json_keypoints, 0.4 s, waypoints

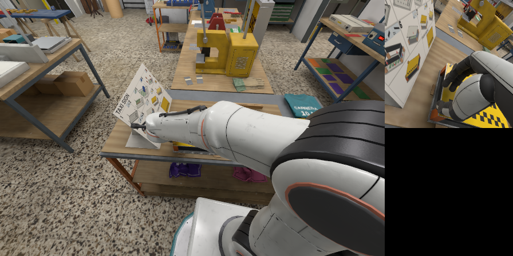R 435 354 104, 7 4 -100, 100 -5 7, 37, tips 26 36 177, 33 94 178, 9 94 178, -14 57 94, -30 55 84. Base. Head 11 51. Camera 15 174 708, 62 12 -78, 20 -98 0
{"arm": {"points": [426.9, 349.4, 223.8, 406.9, 355.3, 102.3, 463.3, 352.4, 106.1], "thumb": [25.9, 36.0, 177.0], "index": [33.3, 94.1, 178.3], "middle": [8.6, 93.8, 177.6], "ring": [-13.8, 57.3, 93.9], "little": [-30.4, 55.4, 84.4]}, "base": [0.0, 0.0, 0.000], "head": [0.200, 0.887]}

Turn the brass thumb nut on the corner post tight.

{"arm": {"points": [436.0, 328.4, 223.3, 421.3, 334.0, 102.1, 468.2, 331.6, 105.4], "thumb": [18.8, 45.2, 175.0], "index": [33.3, 94.2, 178.3], "middle": [8.5, 93.9, 177.6], "ring": [-13.9, 57.4, 94.0], "little": [-30.2, 54.6, 83.7]}, "base": [0.1, -0.2, -0.001]}
